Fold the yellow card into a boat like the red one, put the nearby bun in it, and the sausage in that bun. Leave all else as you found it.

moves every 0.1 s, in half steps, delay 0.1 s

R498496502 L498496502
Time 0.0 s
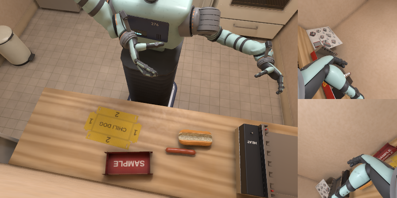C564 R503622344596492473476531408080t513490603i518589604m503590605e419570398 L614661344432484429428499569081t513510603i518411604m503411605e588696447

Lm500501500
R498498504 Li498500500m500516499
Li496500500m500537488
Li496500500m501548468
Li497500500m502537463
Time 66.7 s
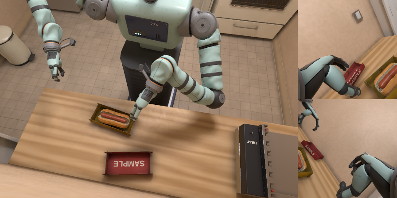C564 R404665352509582444513443419029t513511590i513568591m505537562e379599452 L483670318469594484538528588060t513497604i518424605m503425605e565680337

done
